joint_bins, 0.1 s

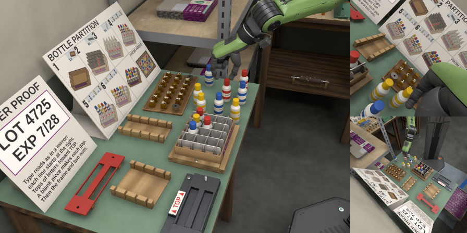R joints -13 27 100 -56 39, 407 -364 124, -2 -7 -100, 89 -46 2, 16, tips 15 25 124, 15 68 126, 6 43 74, -10 40 66. Torso joints 924. Base. Camera 808 456 688, -22 -75 -62, -95 31 -5

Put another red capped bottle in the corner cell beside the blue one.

124 132 128 128 142 41 128 128 128 128 128 128 128 128 128 128 128 128 128 128 128 128
